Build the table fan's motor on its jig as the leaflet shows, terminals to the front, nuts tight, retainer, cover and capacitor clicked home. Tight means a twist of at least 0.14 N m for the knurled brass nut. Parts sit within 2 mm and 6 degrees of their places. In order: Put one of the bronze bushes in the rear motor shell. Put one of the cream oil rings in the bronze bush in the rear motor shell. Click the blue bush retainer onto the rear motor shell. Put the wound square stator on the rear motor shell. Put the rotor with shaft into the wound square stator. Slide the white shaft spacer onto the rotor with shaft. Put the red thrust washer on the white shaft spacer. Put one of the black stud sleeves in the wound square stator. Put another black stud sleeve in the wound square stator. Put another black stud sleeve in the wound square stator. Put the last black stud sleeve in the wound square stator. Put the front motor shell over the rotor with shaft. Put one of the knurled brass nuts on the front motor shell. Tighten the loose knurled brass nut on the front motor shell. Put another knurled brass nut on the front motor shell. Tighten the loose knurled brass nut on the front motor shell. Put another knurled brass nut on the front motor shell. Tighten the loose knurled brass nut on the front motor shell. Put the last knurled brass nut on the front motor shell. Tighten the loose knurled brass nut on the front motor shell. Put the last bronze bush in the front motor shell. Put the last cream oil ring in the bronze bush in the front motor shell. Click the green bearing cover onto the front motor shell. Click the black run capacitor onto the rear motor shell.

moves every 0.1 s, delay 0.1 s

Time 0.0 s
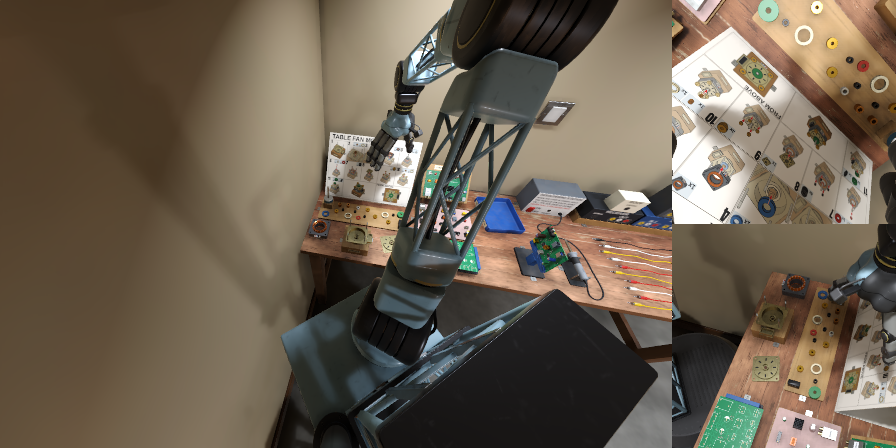C553 R555638439500600500412500452152t500408676i530590678m500590678r470590678e552516336

hold
B495500500
B484500500
B474500500
B473500500
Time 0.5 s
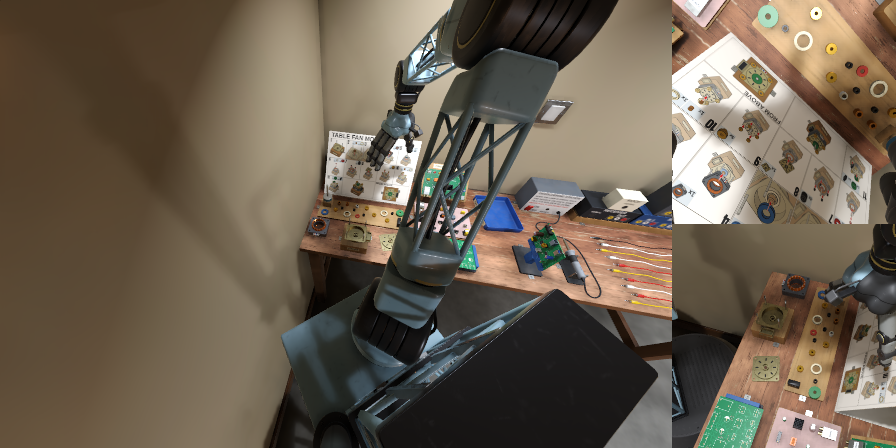C553 R555638439500600499412500452152t500408676i530590678m500590678r470590678e552516337

B483500500
hold
hold
hold
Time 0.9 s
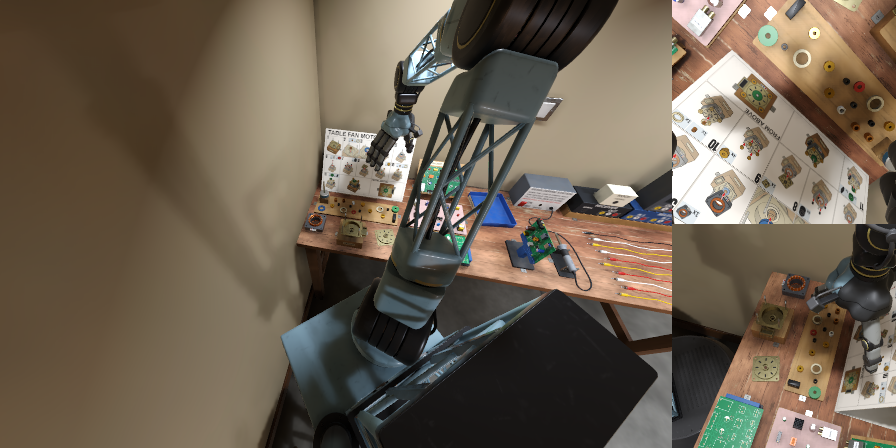C553 R555638439500600500412500452152t500408676i530590678m500590678r470590678e552516335

hold
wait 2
Ri500502499r500502499
Ri500509496r500509496
Ri500517491r500517491
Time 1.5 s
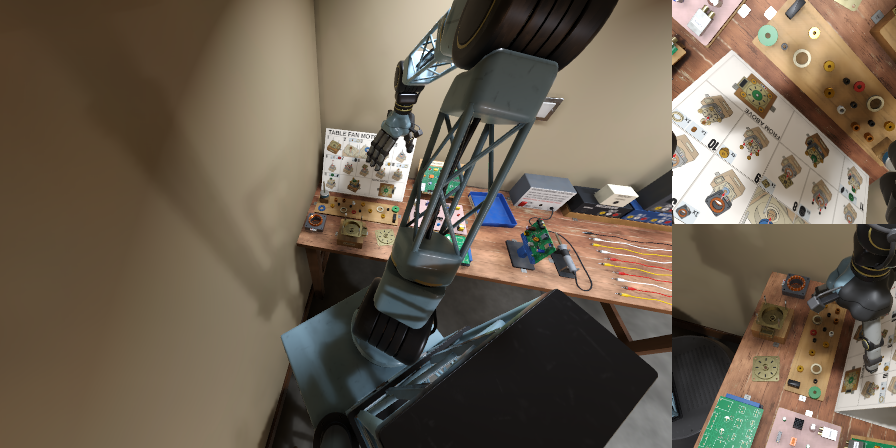C553 R555638439500600500412500452152t500408676i530590678m500590678r470590678e552516336

Ri500523488r500523488
Ri500520488r500520488
Ri500516489r500516489
Ri500506495r500506495
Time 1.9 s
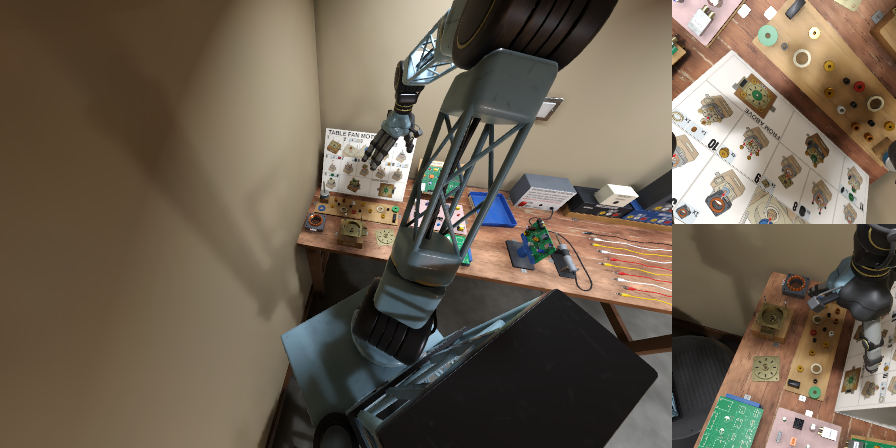C553 R555638439500600500412500452152t500407676i530614666m500590678r470614666e552516336

Ri500505496r500505496
Ri500505496r500505496
R498502500500499500500t500503500i500506494m500498500r500506494
R493509500500496500500t500506500m500494500
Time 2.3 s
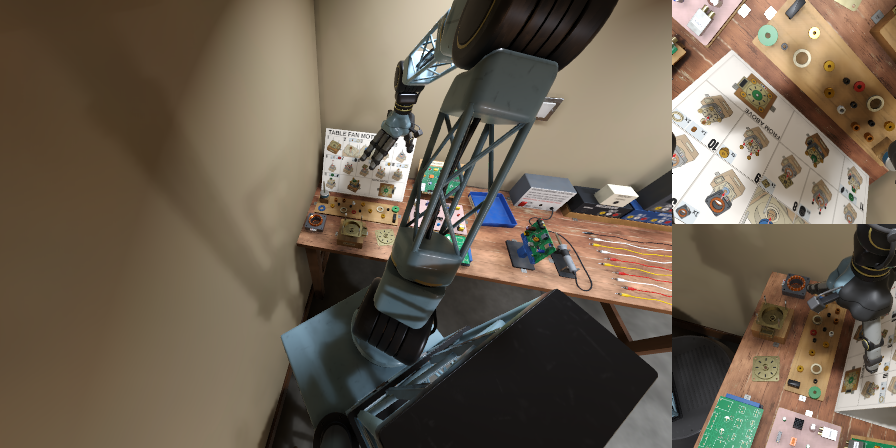C553 R555638439500600500412500452152t500407676i530620661m500590678r470620661e552516336

R488515500500493500500t500509500m500491500
R486518501500492500500t500510500m500490500
R486518500500492500500t500510499m500490499
R486518501500492500500t500509499m500490499
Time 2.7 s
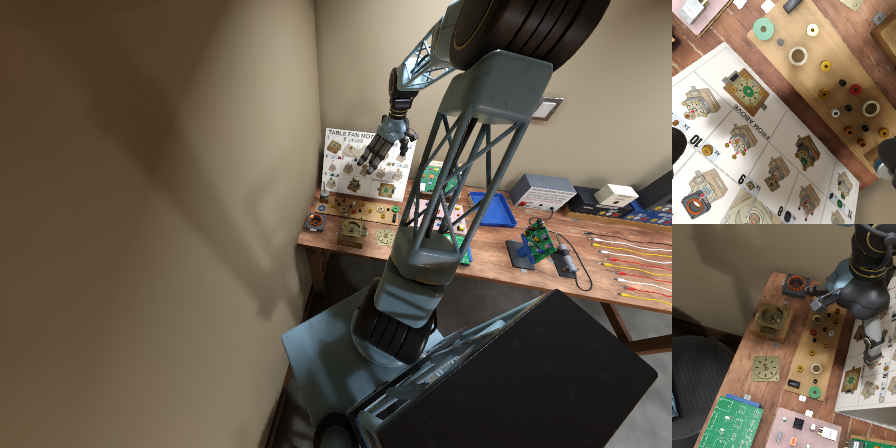C553 R551643439500600500417500445141t500416676i530619662m500581679r470619662e552517338

R486517500500492500500t500507500m500490500
R486517501500492500500t500506500m500489500
R486517500500492500500t500506500m500489500
R486517501501492500500t500507500m500488500
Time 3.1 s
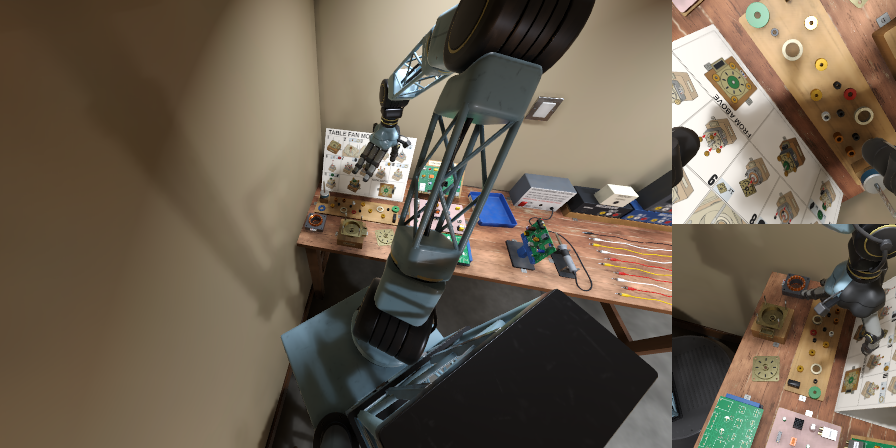C553 R545650439500600499424500435119t500426676i530619662m500568678r470619662e552520342

R486517501501492500500t500508500m500489500
R487518500500492500500t500508500m500488500
R486518500500492500500t500509500m500488500
R486517500500492500500t500509500m500488500
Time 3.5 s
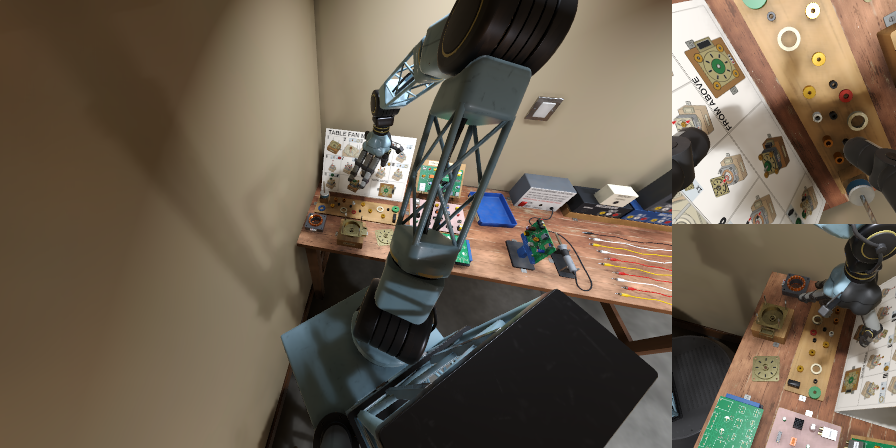C553 R539658440500600500432500427097t500434676i530619662m500554678r470619662e552522346

R486517500500492500500t500509499m500489500
R487517501500492500500t500509500m500489500
R486517501500492500500t500509500m500488500
R486517501500492500500t500509500m500488500
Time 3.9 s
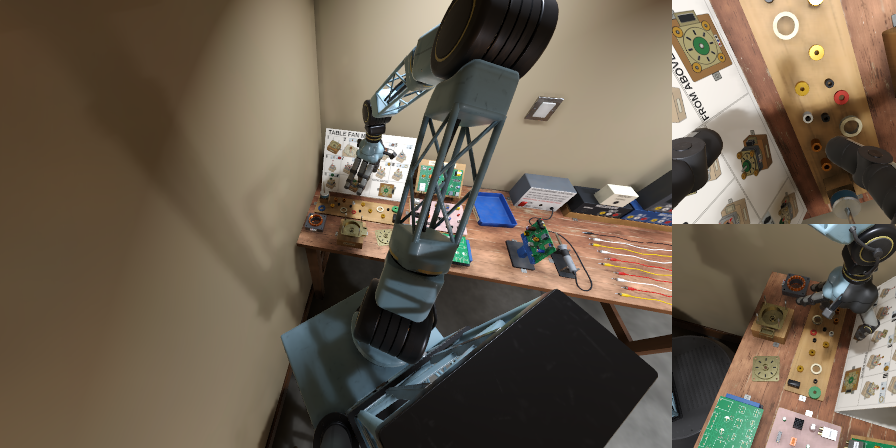C553 R533665440500600500441500419074t500443676i530619662m500540678r470619662e552525351

R486518500500492500500t500511500m500488500
R487517500500492500500t500511500m500488500
R486517500501492501500t500512500m500495500
R486517501501492501500t500512500m500495500
